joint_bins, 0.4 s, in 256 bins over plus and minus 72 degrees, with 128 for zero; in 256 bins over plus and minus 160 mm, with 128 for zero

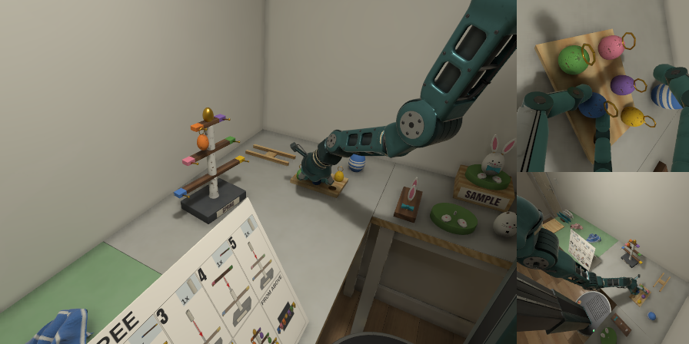R joints 23 10 54 25 -28 72, 476 -223 44, 27 -64 -72, -65 -67 35, 64, tips 0 -24 153, 62 36 153, -21 12 153. Torso joints 839. Base. Camera 52 612 617, 54 -66 -53, -77 -64 1

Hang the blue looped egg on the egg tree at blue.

128 124 140 122 120 135 85 128 128 128 128 128 128 128 128 128 128 128 128 128
